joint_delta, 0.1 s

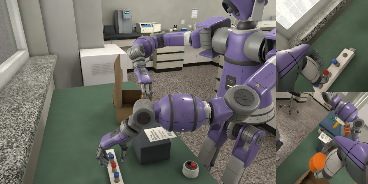R joints 82 69 -81 111 109 -59 -48, 377 -199 1056, 0 0 -100, 15 99 0, 50, tips 15 15 124, 21 81 125, 4 79 125, -12 74 122. L joints 72 11 -58 47 53 -53 -1, 643 53 967, 0 1 -100, -88 48 0, 32, tips 15 -23 124, 21 -70 125, 4 -71 125, -12 -70 122. Torso joints 535. Base. Camera 808 583 1455, -41 -83 -39, -90 45 -1

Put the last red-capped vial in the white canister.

R500500500500500500500485t501513499i500493500m500495500r500500500 L491490501476500521487495t500494499i500503499m500501500r500501500 B500500500
